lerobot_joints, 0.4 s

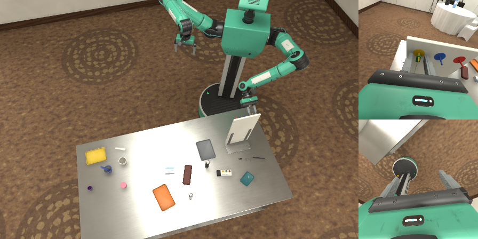R joints -5 125 31 108 -49 98 -147, 428 -390 1413, 0 0 -100, 0 -100 0, 110. L joints 116 12 -135 110 -137 87 -45, 674 134 1157, 84 40 -36, 43 -90 0, 30. Torso joints 763. Base. Camera 1627 -174 2642, -48 -11 -87, -20 98 -1
{"right_j1.pos": -5.3, "right_j2.pos": 124.8, "right_j3.pos": 30.8, "right_j4.pos": 108.4, "right_j5.pos": -49.2, "right_j6.pos": 98.1, "right_j7.pos": -147.1, "right_grip.pos": 100, "left_j1.pos": 115.8, "left_j2.pos": 12.4, "left_j3.pos": -134.7, "left_j4.pos": 109.6, "left_j5.pos": -137.4, "left_j6.pos": 86.8, "left_j7.pos": -44.9, "left_grip.pos": 28, "t1.pos": 762.6, "forward.pos": 0.0, "left.pos": 0.0, "turn_left.pos": 0.0}

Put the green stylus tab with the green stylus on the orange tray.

{"right_j1.pos": -5.3, "right_j2.pos": 124.9, "right_j3.pos": 30.8, "right_j4.pos": 108.4, "right_j5.pos": -49.2, "right_j6.pos": 98.1, "right_j7.pos": -147.1, "right_grip.pos": 100, "left_j1.pos": 115.7, "left_j2.pos": 12.4, "left_j3.pos": -134.8, "left_j4.pos": 109.8, "left_j5.pos": -137.8, "left_j6.pos": 87.0, "left_j7.pos": -44.4, "left_grip.pos": 8, "t1.pos": 762.6, "forward.pos": 0.0, "left.pos": -0.1, "turn_left.pos": 0.0}
